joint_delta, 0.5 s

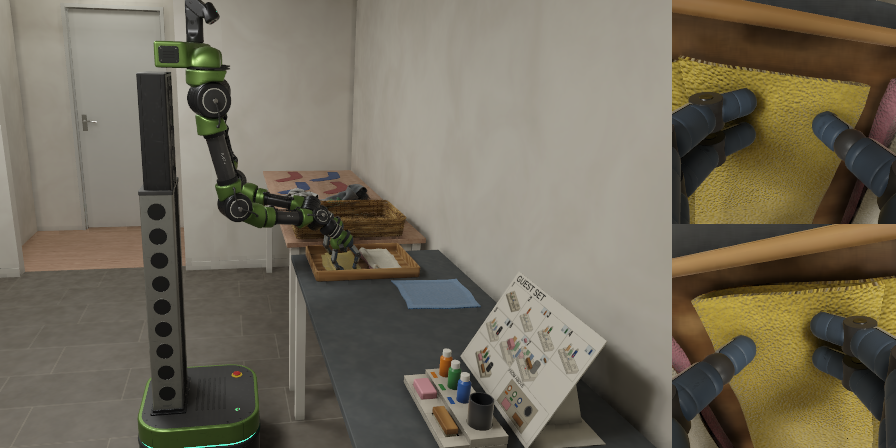R joints -20 7 75 -34 -35 -135, 596 -87 836, 25 1 -97, -97 9 -25, 34, tips 0 -26 146, 12 24 147, -12 25 146. L joints -17 5 76 -33 -33 -138, 596 111 836, 26 1 -97, 96 9 26, 34, tips 0 26 146, 12 -25 146, -12 -25 146. Torso joints 748. Base. Camera 156 -2195 1632, 17 95 -28, 98 -17 3

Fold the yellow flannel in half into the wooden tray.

R498490509497499504501t500499500i500501500m500500500 L496490510496498505501t500500500i500500500m500500500 B500500500
